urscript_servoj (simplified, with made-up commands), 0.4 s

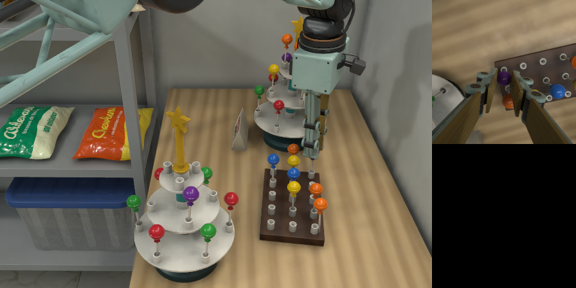R joints 37 75 40 -3 63 -97, 893 -674 117, -1 -6 -100, -88 47 -2, 25. Torso joints 221. Base. Camera 63 -458 704, 82 1 -58, 1 -100 0
servoj([0.6470, 1.3126, 0.6928, -0.0579, 1.1079, -1.7007])
rq_move(218)
set_torso([0.221])
set_base([0.000, 0.000, 0.0000])

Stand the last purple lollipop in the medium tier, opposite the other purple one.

servoj([0.6463, 1.2798, 0.7093, -0.0573, 1.1237, -1.6967])
rq_move(220)
